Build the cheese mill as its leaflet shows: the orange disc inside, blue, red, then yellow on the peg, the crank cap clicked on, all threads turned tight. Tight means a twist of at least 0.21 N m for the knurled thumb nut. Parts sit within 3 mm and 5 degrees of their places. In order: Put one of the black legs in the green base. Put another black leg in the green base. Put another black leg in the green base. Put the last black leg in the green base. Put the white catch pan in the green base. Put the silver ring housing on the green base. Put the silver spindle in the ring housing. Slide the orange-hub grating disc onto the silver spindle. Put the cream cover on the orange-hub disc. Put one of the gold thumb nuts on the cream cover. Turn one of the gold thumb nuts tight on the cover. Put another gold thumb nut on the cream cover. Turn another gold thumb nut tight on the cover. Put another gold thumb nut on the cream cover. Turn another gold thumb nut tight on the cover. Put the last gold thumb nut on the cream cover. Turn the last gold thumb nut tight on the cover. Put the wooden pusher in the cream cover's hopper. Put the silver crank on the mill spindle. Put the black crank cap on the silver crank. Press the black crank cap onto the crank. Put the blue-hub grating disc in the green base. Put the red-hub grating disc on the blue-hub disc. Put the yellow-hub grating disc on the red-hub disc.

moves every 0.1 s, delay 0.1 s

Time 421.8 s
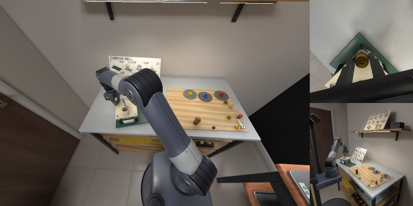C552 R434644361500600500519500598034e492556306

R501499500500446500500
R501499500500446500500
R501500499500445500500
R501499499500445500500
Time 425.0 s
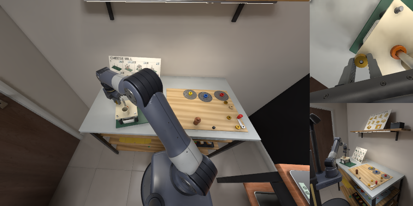C552 R434645361500600500576500435027e492556306

R501499499500554500500
R501499499500555500500
R501499499500555501500
R501499499500555501500
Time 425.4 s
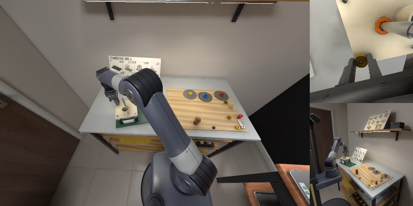C552 R434645361500600500514500401027e492556306

R501499499500555500500
R501499499500554500500
R501499498500555501500
R501499498500556501500
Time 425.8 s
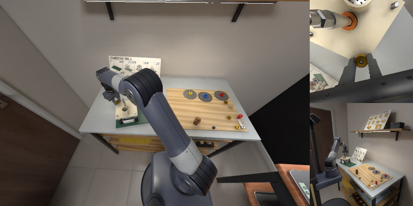C552 R434645361500600501429500429027e492556306

R501499498500555501500
R501499498499555501500
R501499498499555501500
R501499498500555501500
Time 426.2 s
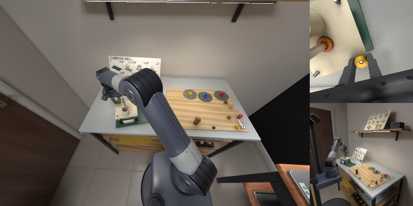C552 R434645361500600501400500495027e492556306

R501499498500555501500
R501499498500555501500
R500499498500554501500
R500499498500554501500
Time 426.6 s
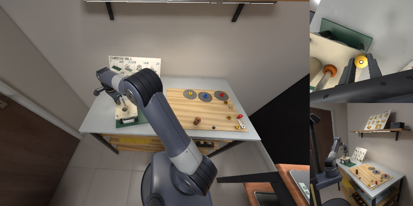C552 R435645361500600501430500571027e492556306

R500499498500555501500
R500499499500554501500
R500499499500554501500
R500499499500552501500
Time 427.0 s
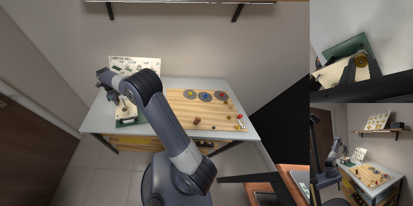C552 R434645361500600500504500600027e492556306

R500499499500532501500
R500499499500511501500
hold
hold
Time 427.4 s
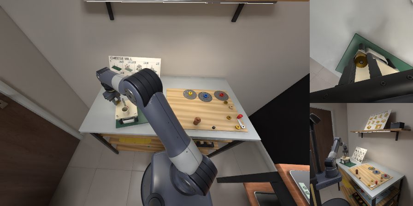C552 R434645361500600500551500586027e492556306

R500499499500478500510
R500499499500457500506
R501500499500450500500
R502500499500450500500
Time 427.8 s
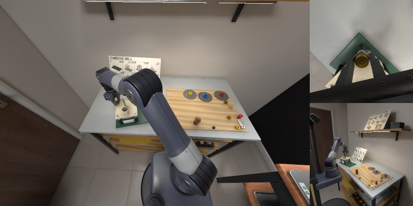C552 R434645361500600500512500599033e492556306

R501499500500448500500
R501498500500449501500
R501499499500449500500
R501499499500448500500
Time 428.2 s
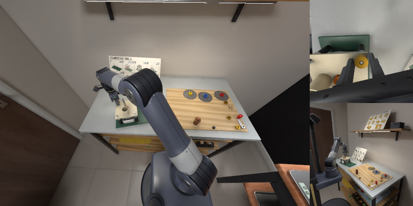C552 R434645361500600500447500585033e492556306

R501499499500449500500
R501499500500449500500
R501499499500449500500
R501499499500449500500
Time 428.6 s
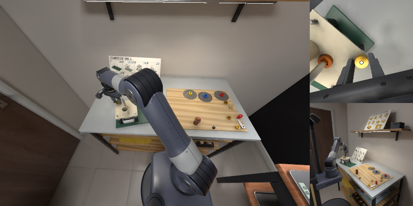C552 R434645361500600500403500523033e492556306

R501499499500449500500
R501499500501448500500
R501500500501448500500
R501499499500450500500
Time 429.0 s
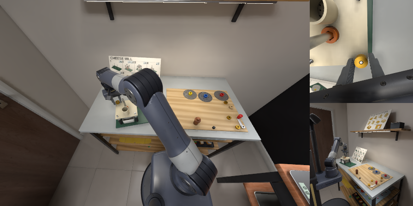C552 R434645361500600500415500447033e492556306

R501499499500449499500
R501499499500450499500
R501499499500449500500
R501499499500449500500
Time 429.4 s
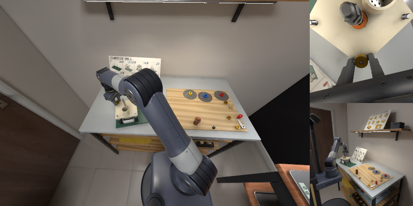C552 R434645361500600500485500401033e492556306

R501499499500449500500
R501499499500448500500
R501499500500449500500
R501499500501449500500
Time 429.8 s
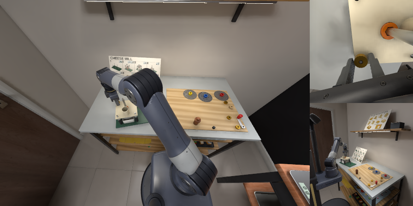C552 R434645361500600500559500419033e492556307

R501500499501449500500
R501499499500453500500
R501499499500470500500
hold
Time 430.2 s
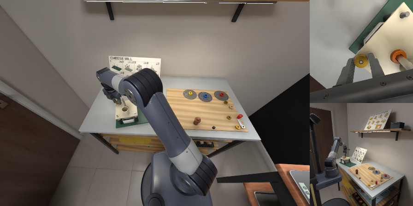C552 R434645361500600500596500472033e492556306

hold
hold
R501499500500521500467
R501499500500541500500
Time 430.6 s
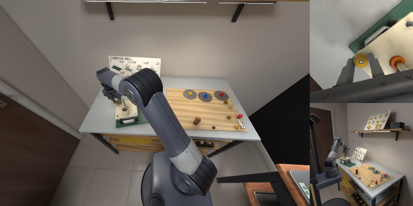C552 R434645361500600500598500481033e492556306

R501499499500548500500
R501499499500547501500
R501499499500547501500
R501499499500549500500
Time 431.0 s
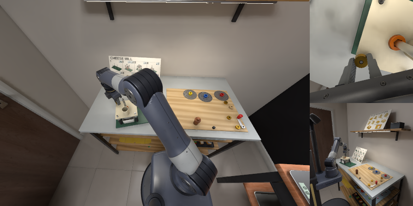C552 R434645361500600500565500424026e492556306

R501499499500548500500
R501499499500548500500
R501499499500549500500
R501499499500549501500
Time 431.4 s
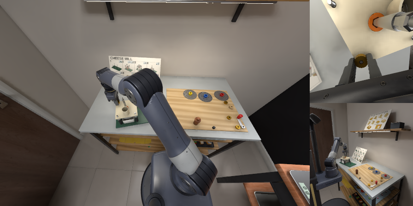C552 R434645361500600500498500400026e492556306

R501499499500548501500
R501499499500548501500
R501499498499549500500
R501499498499547501500
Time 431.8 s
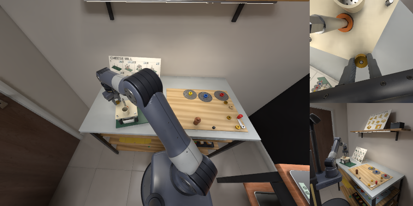C552 R434645361500600501424501434026e492556306

R501499498500541501500
R501499498500533500500
R501499498500530500500
R501499498500529501500
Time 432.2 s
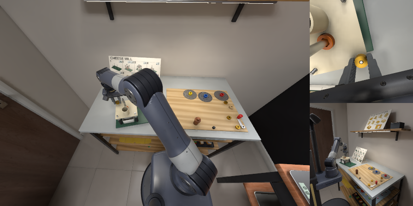C552 R434645361500600501402500482026e492556306

R501499498500529501500
R501499498499529500500
R501499498499530500500
R501499498500530501500
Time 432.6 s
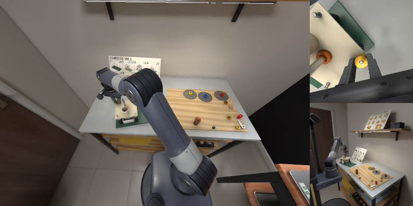C552 R434645361500600501403500526026e492556306

R501499498500530501500
R501499499500529500500
R501499500500494500500
hold
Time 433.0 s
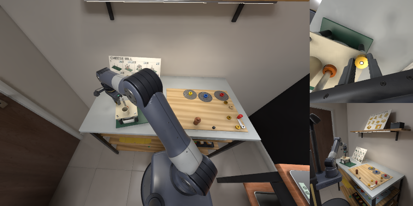C552 R434645361500600500424500565028e492556306

R501499499
hold
hold
R501499499500499500517
hold
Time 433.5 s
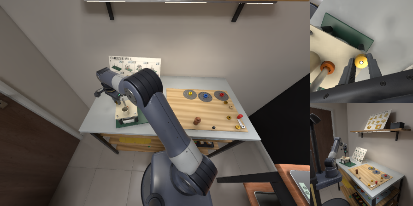C552 R434645361500600500415500552027e492556306

hold
hold
R501497499
R501489499
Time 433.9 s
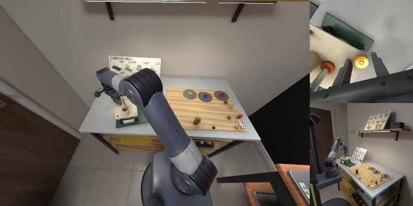C552 R434645361500600500414500551044e492556306

R501478499
R501464499
R501454499
R501446499
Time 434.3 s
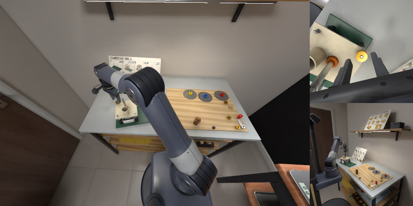C552 R434636361500600500414500551044e494553305

R502444499
R505451498
R511463497
R524478495500497500500
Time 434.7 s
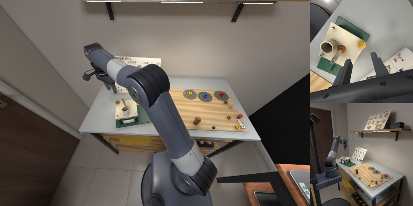C552 R436611361500600500414500551044e498548302

R539492493500493500500
R551504491500490500500
R556512489500488500500
R558514489500486500500
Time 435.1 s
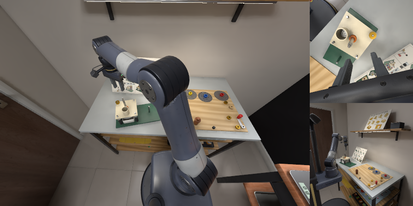C552 R451609358499600500410499543044e508540296

R560515489500485499500
R561515489500484499500
R559515489500484500503
R560515489500483500500
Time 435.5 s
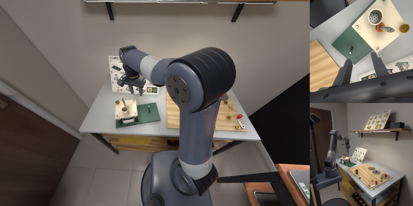C552 R479616354499600500402499519044e525531285

R560515490500482499506
R560514490501481499500
R560514489501480499505
R560515489500480499500
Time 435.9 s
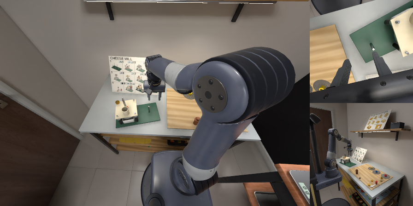C552 R506623349499600501400499491054e534528276

R559515490500480499504
R560515490500480499500
R560515490500480499504
R560515490500480499500
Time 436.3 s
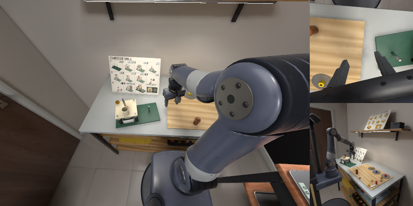C552 R528629346499600501406499465059e538527273

R559515491500480499500
R559515491500479499500
R560515490500479499500
R560515490500480498500
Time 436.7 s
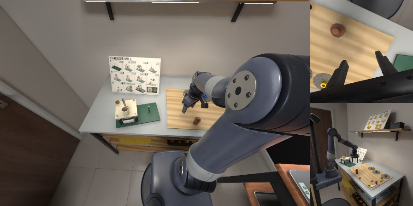C552 R554636342499600501422499438063e543527274

R559515491500481498500
R561516491500481499500
R561515491500481499500
R560515491500482499500
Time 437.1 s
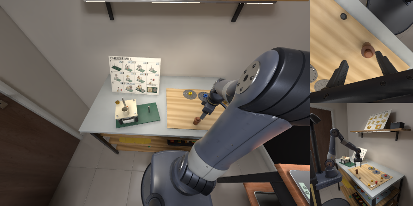C552 R580643337499600501444500417063e551529280

R560515490500482499500
R561516490500483499500
R561516491500484499500
R561516491500485499500
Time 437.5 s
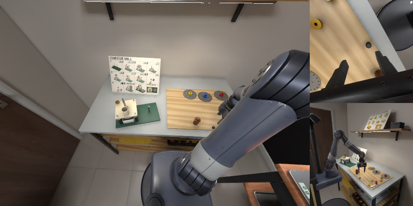C552 R606650333499600501468501405063e565534286

R560515491500486499500
R555514492500488499500
R549512493500490499500
R535509495500493499500
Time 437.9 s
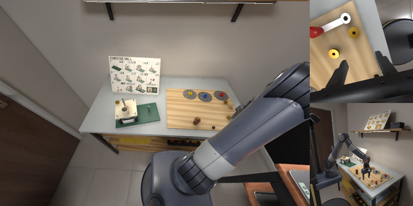C552 R634657329499600501490501401063e584544291

R522506496500496499500
R510502498500498499500
R503500500
hold
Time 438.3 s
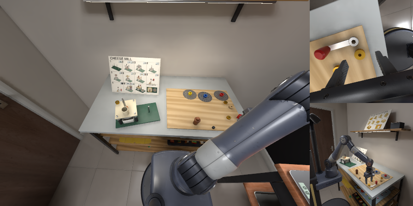C552 R642659327499600501496501400063e588547291

hold
hold
hold
R498499500
R498500501
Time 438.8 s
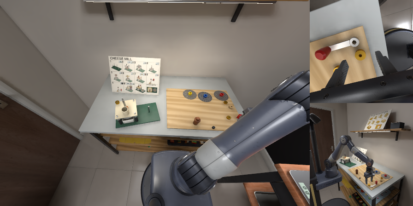C552 R642659328499600501496501400063e588547291

hold
hold
R499500499500500500481
R499506500499500499500
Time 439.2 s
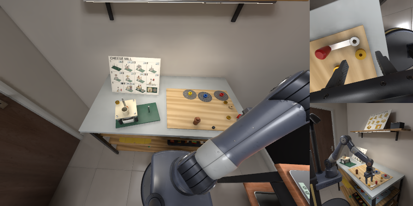C552 R642660328499600501496501400059e588547291

R499512502
R499516502
R500516500
R500514499
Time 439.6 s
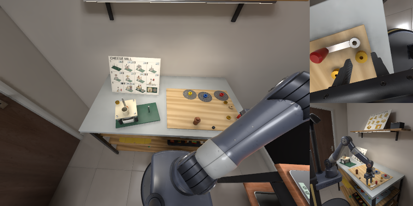C552 R642666328500600500496500400044e591550294

R500509500
R499504500
hold
hold
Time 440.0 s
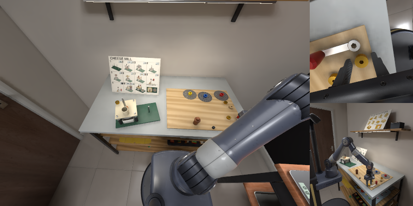C552 R642669329500600500496500400044e592551294

hold
R500499499500500500460
R500499499500500500460
R499499500500500500460
R499500500500500500467
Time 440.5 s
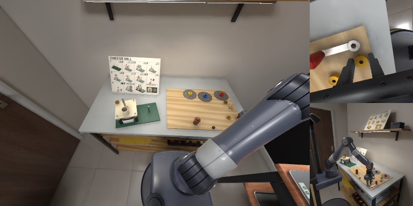C552 R642669328500600500496500400028e592551294

hold
hold
R500497500
R500493499
R500488499
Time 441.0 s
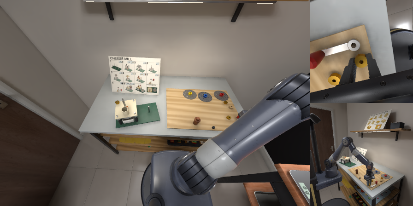C552 R642668329500600500496500400025e591550294

R499483500
R499482500
R500486500
R500491500
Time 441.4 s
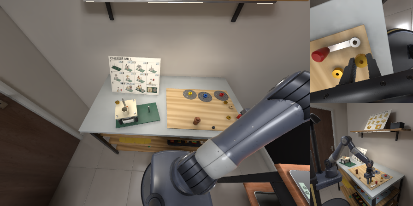C552 R642662329500600500496500400025e589548292

hold
hold
hold
R493492499499499500500
R483486498499497500500
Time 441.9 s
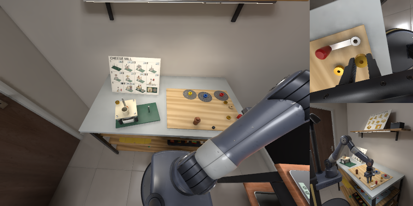C552 R641660328500600500496500400025e587546292

R468486496500494500500
R454489495500490500500
R445490495500488500500
R439491495500486501500
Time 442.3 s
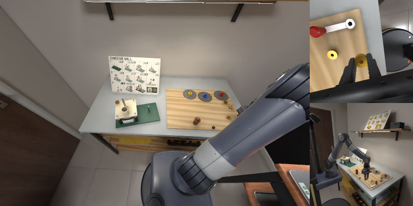C552 R629655327501600499505499400025e578540289

R439492495500485501500
R439492496500484501500
R438492496500482501500
R440492497500482501500
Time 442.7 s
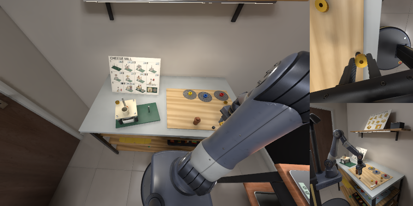C552 R599651325501600499530499405025e558530280

R439492498500481501500
R440492499500481501500
R440492500500480501500
R439492501500479501500
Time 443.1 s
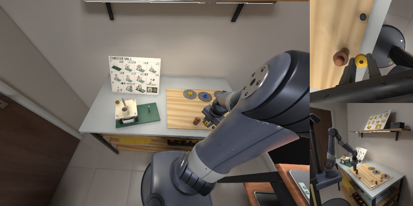C552 R576648323501600499553499416025e548527273

R439492503500480501500
R438492505500480501500
R440493507500480501500
R439492509500479502500
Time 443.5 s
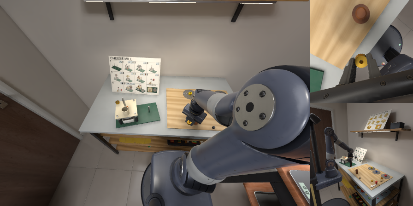C552 R546644324501600499579499439025e540526264

R439492510500480502500
R441492510499481501500
R439492512499481501500
R439492513500482501500
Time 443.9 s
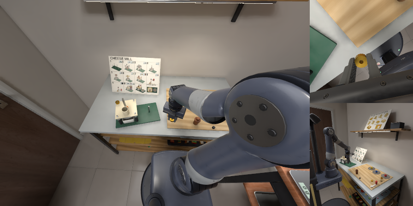C552 R523641327501600499593499463025e538526267

R440492514500483501500
R441492514500484501500
R439492515500484501500
R440492515500485501500
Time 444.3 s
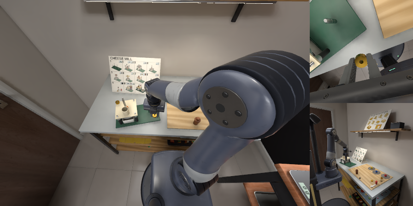C552 R496638332501600499599499488025e531528275

R446494514500488501500
R452497512500490501500
R466503509500494501500
R481507505500497501500
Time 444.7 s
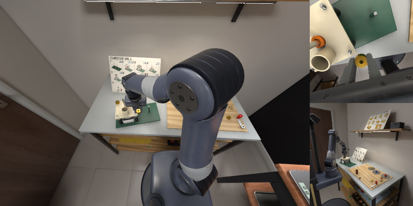C552 R471636338501600499600499509025e517533285

R493506502
R499502501
hold
hold
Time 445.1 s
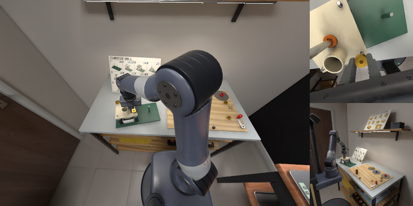C552 R467638339501600499599500511025e516534287

hold
hold
R502499499
R503499499
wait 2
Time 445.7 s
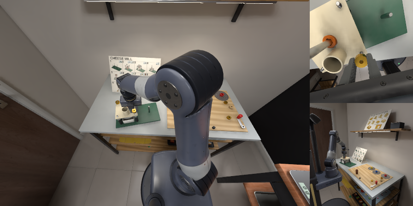C552 R468638339501600499599500511025e516534287

hold
R501503500
R502508501501500501500
R502509501
R501507500
